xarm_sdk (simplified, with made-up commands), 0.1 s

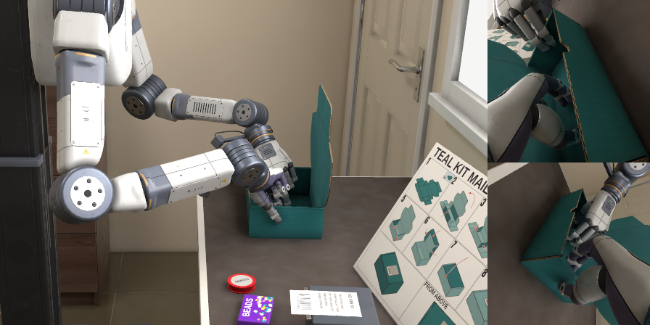R 449 -133 57, 50 7 -86, 5 99 11, 18, tips 15 32 124, 23 65 124, 7 65 125, -10 43 56, -22 42 51. L 481 32 19, 39 -3 -92, -8 99 -6, 44, tips 14 -17 124, 24 -76 125, 6 -76 126, -10 -40 66, -21 -39 59. Base. Camera 240 -1583 720, 9 93 -35, 100 -8 3
right.set_servo_cartesian([448.7, -132.5, 56.6, 172.8, 29.7, 173.5])
right.set_gripper_position(156)
right.move_thumb(15.1, 32.0, 124.0)
right.move_index(22.9, 64.5, 124.3)
right.move_middle(6.7, 64.7, 124.8)
right.move_ring(-10.3, 42.9, 55.9)
right.move_little(-22.4, 41.7, 50.7)
left.set_servo_cartesian([481.2, 32.3, 19.3, -176.0, 22.6, -173.9])
left.set_gripper_position(388)
left.move_thumb(13.8, -17.2, 124.3)
left.move_index(24.0, -75.7, 125.2)
left.move_middle(6.3, -76.4, 125.5)
left.move_ring(-9.5, -39.9, 66.3)
left.move_little(-21.3, -38.8, 59.2)
base.move(0.0, 0.0, 0.0)

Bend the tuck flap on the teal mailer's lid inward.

right.set_servo_cartesian([451.4, -129.8, 93.5, 172.8, 28.6, 172.0])
right.set_gripper_position(265)
right.move_thumb(15.1, 22.0, 124.0)
right.move_index(23.9, 68.5, 125.3)
right.move_middle(6.7, 68.7, 124.8)
right.move_ring(-10.3, 40.9, 63.0)
right.move_little(-21.4, 39.7, 56.7)
left.set_servo_cartesian([480.8, 33.1, 9.7, -176.1, 21.8, -173.9])
left.set_gripper_position(392)
left.move_thumb(20.5, -18.0, 124.6)
left.move_index(24.2, -77.7, 126.0)
left.move_ring(-9.6, -40.3, 65.5)
left.move_little(-20.9, -39.2, 59.5)
base.move(0.0, -0.1, 0.0)
